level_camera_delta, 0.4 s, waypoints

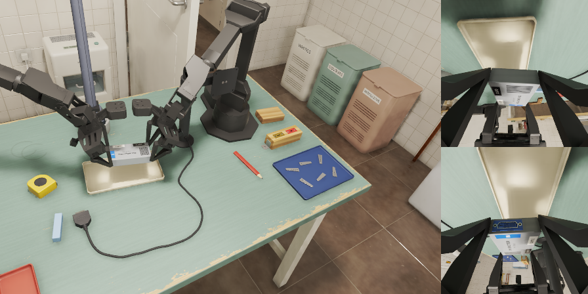R -212 704 691, 42 90 8, -33 7 94, 65. L -105 704 726, -43 87 -22, 31 -8 -95, 65. Camera 799, 10 67 74, 99 -14 0

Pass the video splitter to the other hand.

R500499500500500500501 L501502501500500500494
